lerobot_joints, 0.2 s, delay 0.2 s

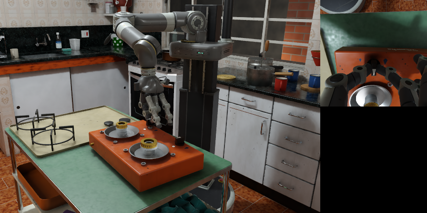R joints 45 89 79 98 116 -88 -163, 634 61 121, 3 7 -100, 46 88 8, 5, tips 0 -14 175, 30 96 176, 0 14 177, -30 108 171. Torso joints 942. Base. Camera 1651 640 545, -84 -44 -31, -47 88 1
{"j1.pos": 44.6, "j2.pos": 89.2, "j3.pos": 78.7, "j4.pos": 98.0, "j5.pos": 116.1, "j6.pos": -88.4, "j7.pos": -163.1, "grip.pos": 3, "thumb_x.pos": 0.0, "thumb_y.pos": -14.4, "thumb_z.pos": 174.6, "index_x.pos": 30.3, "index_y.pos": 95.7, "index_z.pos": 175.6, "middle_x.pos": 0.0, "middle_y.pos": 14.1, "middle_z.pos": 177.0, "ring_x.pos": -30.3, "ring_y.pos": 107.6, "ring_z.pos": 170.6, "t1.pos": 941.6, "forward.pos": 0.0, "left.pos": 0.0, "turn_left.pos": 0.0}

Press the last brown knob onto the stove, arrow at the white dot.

{"j1.pos": 44.6, "j2.pos": 89.5, "j3.pos": 78.4, "j4.pos": 97.9, "j5.pos": 115.6, "j6.pos": -88.1, "j7.pos": -163.2, "grip.pos": 0, "thumb_x.pos": 0.0, "thumb_y.pos": 5.8, "thumb_z.pos": 164.9, "index_x.pos": 30.3, "index_y.pos": 95.4, "index_z.pos": 175.8, "middle_x.pos": 0.0, "middle_y.pos": -19.0, "middle_z.pos": 159.0, "ring_x.pos": -30.3, "ring_y.pos": 108.5, "ring_z.pos": 170.2, "t1.pos": 941.6, "forward.pos": 0.0, "left.pos": 0.0, "turn_left.pos": 0.0}
